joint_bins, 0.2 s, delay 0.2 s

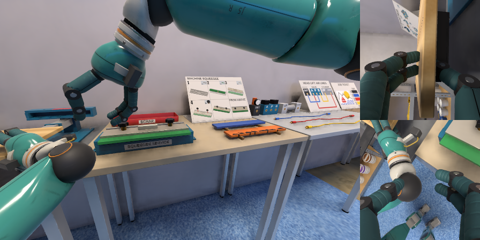R joints 86 26 -56 95 -103 69 -55, 454 150 1007, 12 58 -80, 75 -58 -31, 45, tips 0 -32 145, 12 30 146, -12 30 146. L joints 25 9 -10 97 104 90 -107, 483 407 922, 33 94 -4, 1 -4 -100, 7, tips 0 18 146, 12 -6 143, -12 -7 143. Torso joints 473. Base. Camera 201 -5 1071, 96 -5 -29, -5 -100 0

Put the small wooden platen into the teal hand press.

127 132 124 135 120 139 163 91 128 128 128 128 128 128 128 128 128 146 129 140 111 145 126 123 0 128 127 128 128 127 129 128 127 129 128 128 128 128
